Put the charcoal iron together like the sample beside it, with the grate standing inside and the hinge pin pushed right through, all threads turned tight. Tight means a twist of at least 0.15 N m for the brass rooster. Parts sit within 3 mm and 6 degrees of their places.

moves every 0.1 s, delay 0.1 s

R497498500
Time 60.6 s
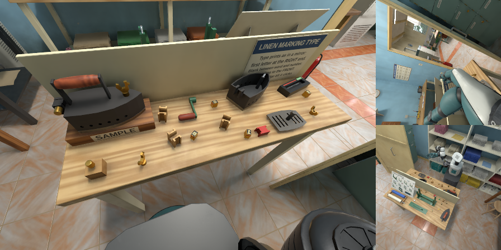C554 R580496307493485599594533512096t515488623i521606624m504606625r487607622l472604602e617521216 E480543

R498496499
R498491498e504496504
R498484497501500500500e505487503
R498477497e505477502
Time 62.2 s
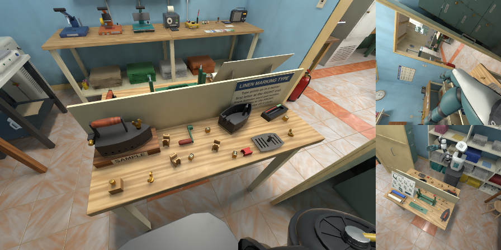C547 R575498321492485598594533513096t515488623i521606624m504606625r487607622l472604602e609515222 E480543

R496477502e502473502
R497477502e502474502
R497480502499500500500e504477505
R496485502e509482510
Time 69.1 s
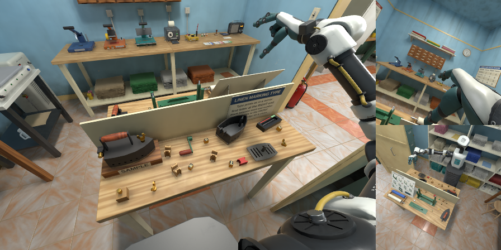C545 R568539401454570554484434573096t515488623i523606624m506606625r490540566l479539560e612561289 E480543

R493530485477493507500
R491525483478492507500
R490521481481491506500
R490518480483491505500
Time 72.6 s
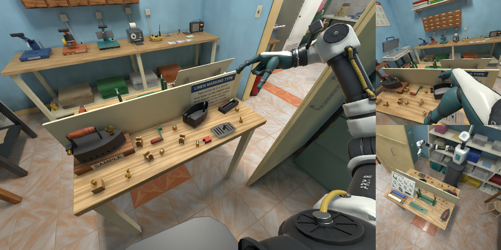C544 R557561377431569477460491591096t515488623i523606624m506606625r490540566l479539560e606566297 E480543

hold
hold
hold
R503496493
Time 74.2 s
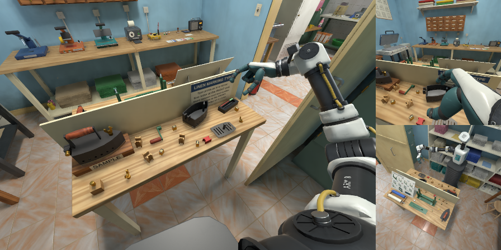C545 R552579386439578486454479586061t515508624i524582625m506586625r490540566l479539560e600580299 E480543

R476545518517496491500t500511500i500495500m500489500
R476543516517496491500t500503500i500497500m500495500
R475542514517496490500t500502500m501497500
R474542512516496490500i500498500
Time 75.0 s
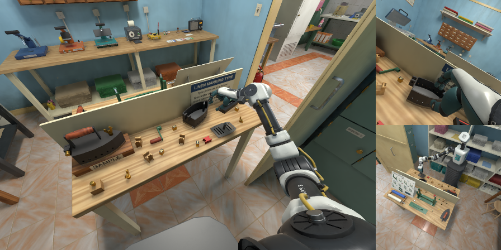C545 R534613399461590517437460566032t515524624i523571625m506571624r490541565l479539559e580604301 E480543

R479534507508498495500
R485529506504499497500
R490521505
R495510502
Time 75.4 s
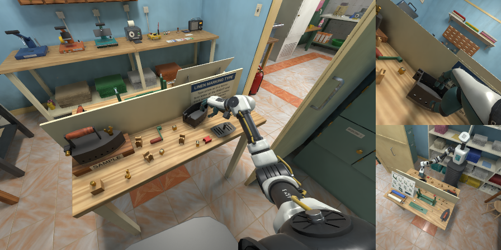C545 R526627403468591527431458559038t515520625i524573625m507574625r490540566l478539560e569612300 E480543

R498503500
hold
hold
hold
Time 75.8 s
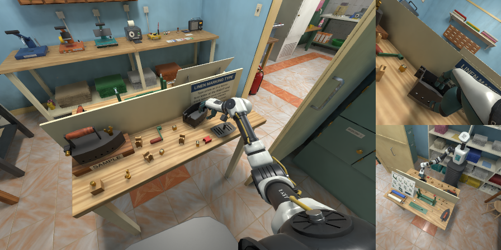C545 R525630404468591527431458559038t515520625i524573625m507574625r490540566l478539560e567612300 E480543

R497503501
R495509504
R494514505
R494515504
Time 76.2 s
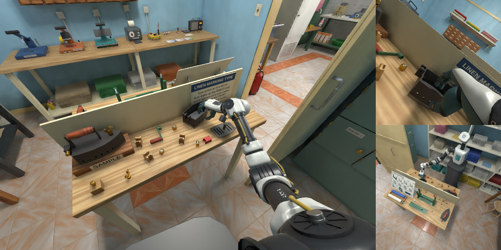C545 R524634405468591527431458559038t515520625i524573625m507574625r490540566l478539560e564613301 E480543

R494513503
R495510502
hold
R499500499
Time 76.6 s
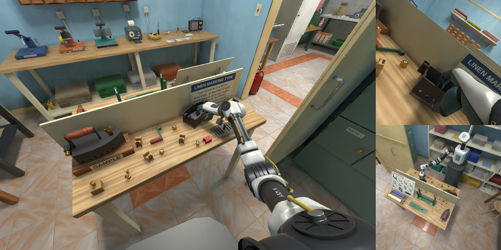C545 R522639407468591527431458559038t515520625i524573625m507574625r490540566l478539560e561613302 E480543

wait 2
Rt500506500i500496500m500496500
hold
Rt500506500i500496500m500496500
Rt500505500i500496500m500496500
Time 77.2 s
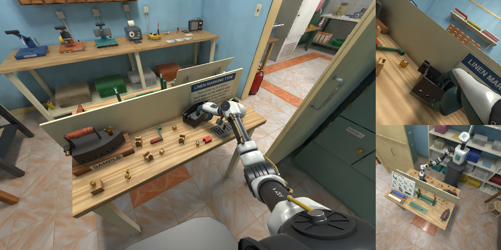C545 R522639407468591527431458559031t515524625i524570625m507571625r490540566l478539560e561613302 E480543

Rt500505500i500496500m500496500
Rt500505500i500496500m500496500
Rt500504500i500496500m500496500
Rt500505500i500496500m500496500
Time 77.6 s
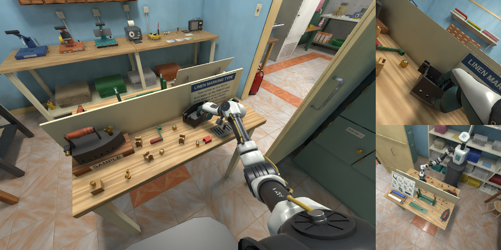C545 R522639407468591527431458559020t515530625i524566625m506566625r490540566l478539560e561613302 E480543

Rt500505500i500495500m500495500
Rt500505500i500495500m500495500
Rt500505500i500495500m500495500
Rt500505500i500495500m500495500
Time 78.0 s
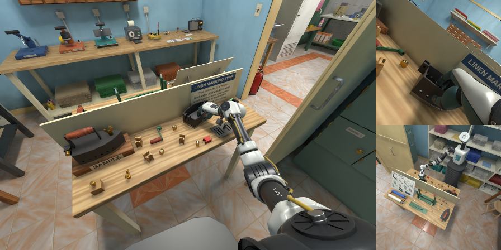C545 R522639407468591527431458559009t515536625i524560625m506560625r490540566l478539560e561613302 E480543

Rt500500499i500495500m500495500
Ri500495500m500495500
Rt500508498i499497499m500498499
Rt501520494i498493497m499494497r500500498l501500498
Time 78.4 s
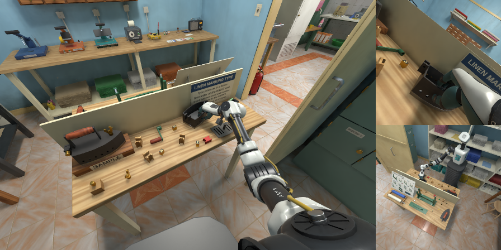C545 R522639407468591527431458559004t515536624i524556626m507555626r490540566l478539560e561613302 E480543

Rt503530488i497489495m499490494r500500497
Rt504531486i497486494m499487493r500500497l501500497
R499498499i497485493m499486492r500500497
R499498497501501500500r500500497l501500497
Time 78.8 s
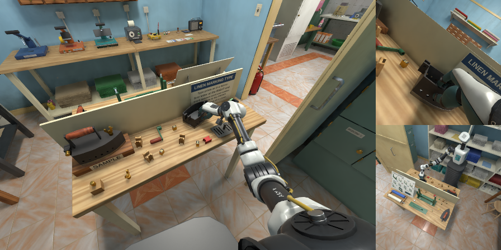C545 R522639407468591527431458559000t515541624i523556626m507556625r490540564l479539557e561613302 E480543

R498498493r500500497
R498498488500502501500r500500497l500500498
R498497483500503501500i497484493r500501497l500500498
R498497478500504501500
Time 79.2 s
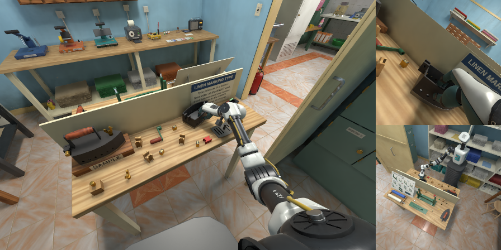C545 R522639405469591528432458560000t515542624i524556626m508556626r490540560l479539554e562615299 E480543

R498497475500505500500t504526487m497484491r500501498l500501498
R498497473500505500500
R497497474500505501500
R497497475500504501500t504527487m495484491r499501499l500501499
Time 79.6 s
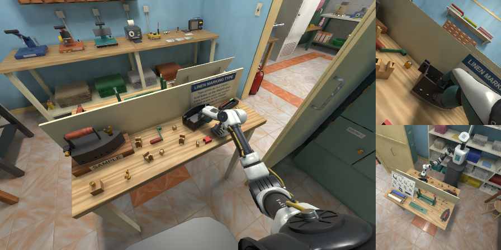C545 R522639398471591530437458565000t516542624i525556626m510556625r490541557l479540552e565620290 E480543

R497497476500504501500
R497497478500504500500
R497497480500504500500r500501499l500501499
R498497483
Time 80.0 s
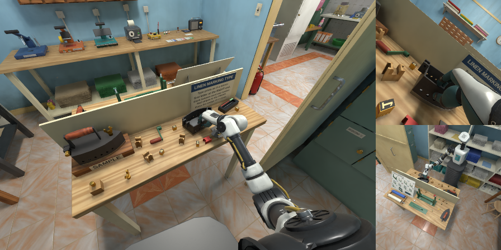C545 R521639390473591532441458569000t516542624i525556626m509556626r490542557l478541551e567623282 E480543

R498497487501501501500
R499497491
R499497494500500501500
hold
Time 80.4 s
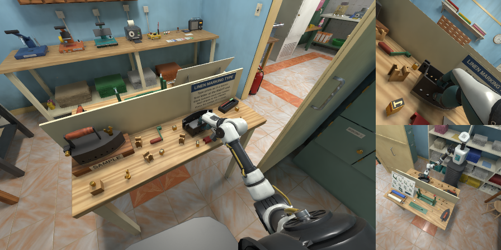C545 R521639386474591533443458571000t516542624i525556626m509556626r490542556l478542551e568625279 E480543

R499497497t505526487m496483490r500501500
hold
Rt502514495i497491497m497491496
Rt499500500i499500500m499500500r500499500
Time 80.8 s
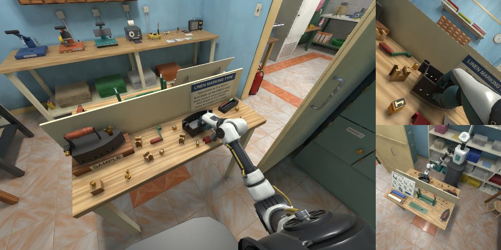C545 R521639386474591533443458571000t516542624i525556626m510556625r490543556l478542551e568625279 E480543

Rt499498500i500502500m500502500
Rt500496500i501504500m500504500
Rt500489499i501510500m499509499r500499502l500499501
Rt500483500i499515499m498515499r500497503l501498505
Rt500487500i499509500m498510500r500499506l500499504
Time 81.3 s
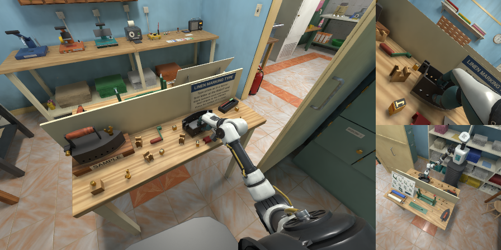C545 R521639386473591533443458571010t516536624i526562626m509561626r490542556l478542551e568625279 E480543

Ri498503500m498504500l501498504
Rr500500503l501499504
Rr500500502l501499504
R501494497r500500502
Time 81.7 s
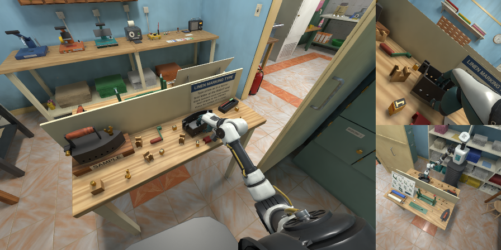C545 R521639386473591533443457571032t515524624i524570626m507571625r490540562l479539556e568625279 E480543

R503486494r500500502
R506476491r500500502l500500501
R508468488r500500502
R508467488
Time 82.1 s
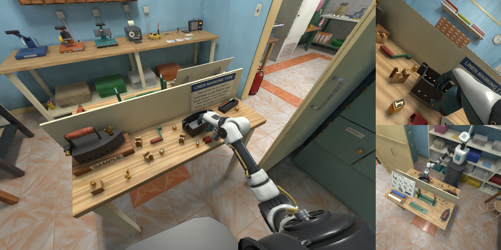C545 R523633384473590533443457571032t515523624i523570626m506571625r490540565l479539559e574622279 E480543

R507471489
R504480492
R501489496
hold
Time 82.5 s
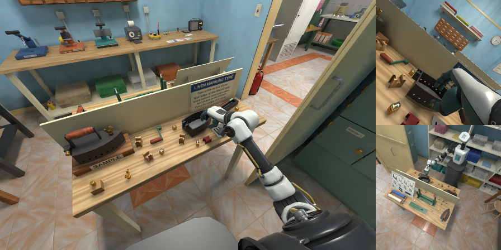C545 R525623381473590533443457571032t515523624i523570626m506571625r490540566l479539560e581618279 E480543

hold
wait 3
R500499499
R500499500
hold
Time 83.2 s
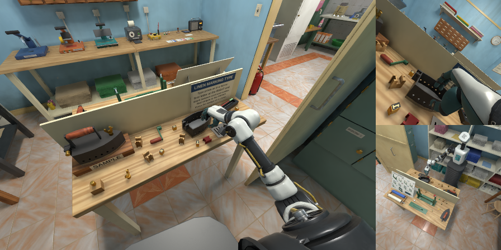C545 R525623380473590533443457571032t515523624i523570626m506571625r490540566l479539560e582618279 E480543

hold
hold
R502498501499504500500t500503500i500498500m500499500
R504498504498508500500t500508499i500495499m500496499r500500498l500501499
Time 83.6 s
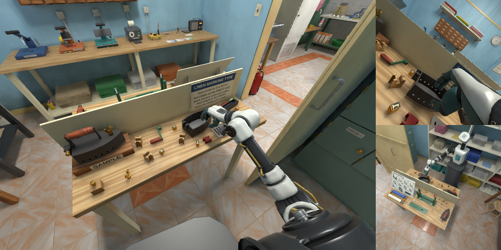C545 R526623381473591533444458571032t515523624i523570626m506571625r490540566l479539560e582618279 E480543

R507498507496512500500t500503500i500498500m500499500r499500500l501500500
R509498509495514500500t499499500i500501500r500500501
R510498510494516501500r500500501l500500501
R511498509494518501500
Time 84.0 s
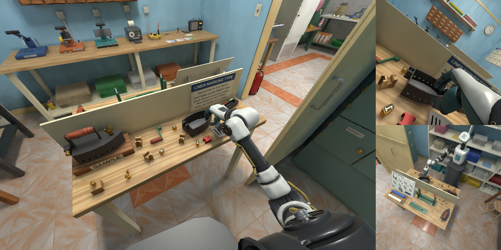C545 R529623384478592532457462582027t515527624i523568625m506569625r490540566l479539560e578620280 E480543

R512498509493519501500t500499500
R512498509493519500500
R511498509494519500500
R511498508494519500500
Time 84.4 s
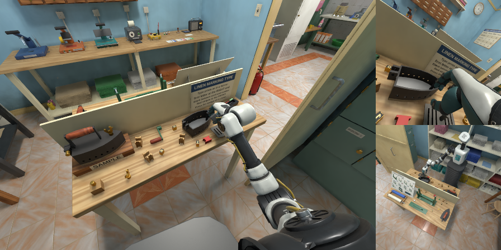C545 R535623388485595527481470593029t515525624i524569625m506569625r490540566l478539560e570622284 E480543

R511498506494519501500
R512498506494519501500
R511498506495519500500
R511498505495519500500
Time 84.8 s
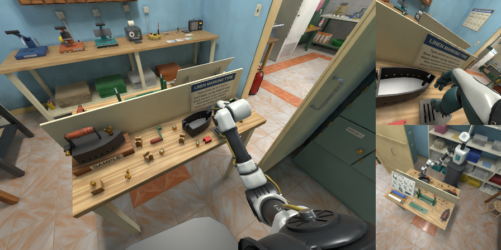C545 R540623391489597523507478597029t515525624i524569625m506569625r490540566l478539560e562623288 E480543

R510499504495519500500
R510499504495519500500
R509499503495519500500
R509498503495519501500
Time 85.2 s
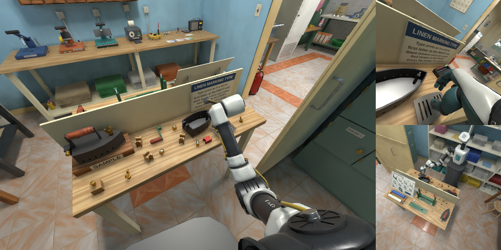C545 R545623393494598518533485593029t515525624i524569625m506569625r490540566l478539560e554622293 E480543

R509498502495519500500
R509498502495519500500
R508499501495519500500
R508499501495519500500
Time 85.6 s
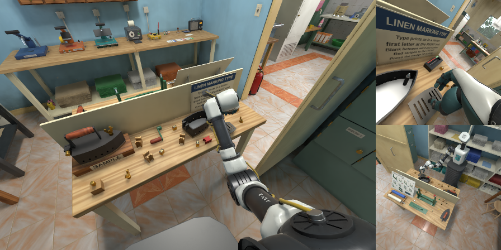C545 R549624394497599512557492582029t515525624i524569625m506569625r490540566l478539560e547619298 E480543

R507499500495519500500
R507498500495520500500
R507498499495519500500
R506499499495518499500
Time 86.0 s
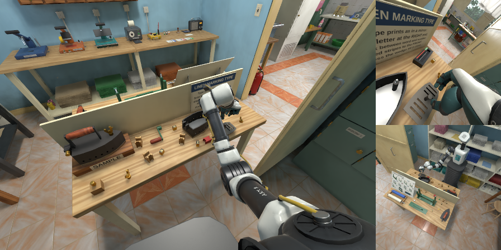C545 R552624394499600505577498564029t515525624i524569625m506569625r490540566l478539560e542615304 E480543

R505508499496516499500
R503518499497512499500
R502523498499506500500
R501520498500502500500
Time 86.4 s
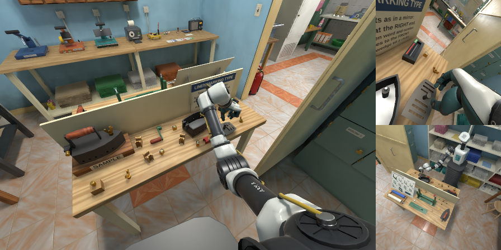C545 R554630394500600500588500547029t515525624i524569625m506569625r490540566l478539560e539612307 E480543

R500512499
R499503499
hold
hold
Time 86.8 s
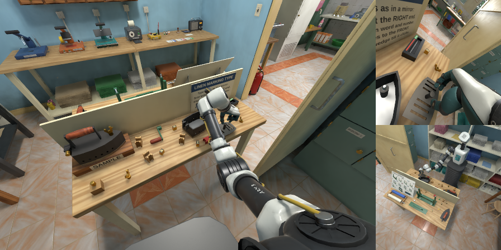C545 R555634394500600500588500547029t515525624i524569625m506569625r490540566l478539560e539613306 E480543

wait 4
R500507500
R500516501
R500520500
R500516499
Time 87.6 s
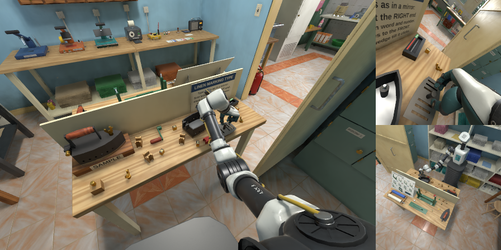C545 R555637394500600500588500547029t515525624i524569625m506569625r490540566l478539560e539614305 E480543

R500510499
hold
hold
hold
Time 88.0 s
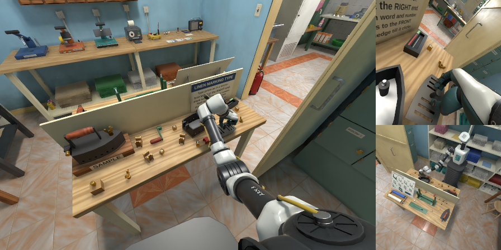C545 R555642394500600500588500547029t515525624i524569625m506569625r490540566l478539560e539615304 E480543

Rt500504500i500495500m500495500
hold
Rt500504500i500495500m500495500
Rt500504500i500494500m500495500
R499498498i500495500m500495500
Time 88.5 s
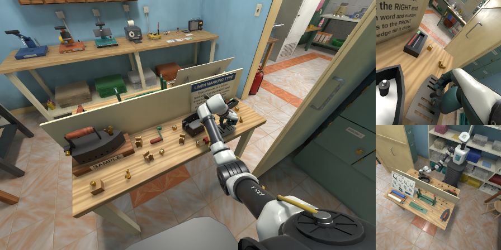C545 R555642394500600500588500547019t515529624i524564626m506564625r490540566l478539560e539615304 E480543

Rt500503500i500494500m500495500
Rt500504500i500494500m500495500
Ri500494500m500495500
Rt500504500i500499499m500495500
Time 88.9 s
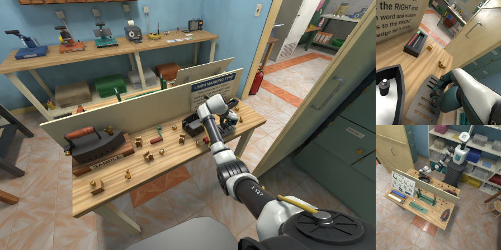C545 R555642394500600500588500547010t515533624i524558626m506558625r490540566l478539560e539615304 E480543

Rt500501500i500497499m500499500
Rt501506498i499496498m500498498r500500499l501500499
Rt501507498i499495499r500500497l501500497
R500493499
